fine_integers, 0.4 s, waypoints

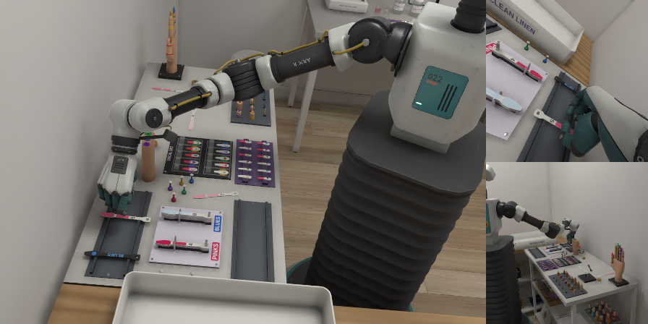R 465 -560 47, 0 0 -100, 92 38 0, 4, tips 17 33 106, 18 61 108, 6 43 74, -10 40 66, -21 40 60. Base. Camera 1074 -20 854, -72 -30 -63, -46 88 11
46455,-55996,4662,17399,26109,-36,374,1726,3327,10618,1789,6101,10826,587,4302,7436,-966,4045,6582,-2094,3951,5970,0,0,0

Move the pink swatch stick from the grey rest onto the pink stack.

46448,-56189,700,17061,26404,77,321,1732,3351,10609,1769,6064,10808,577,4308,7453,-968,4047,6578,-2088,3968,5957,-6,1,2
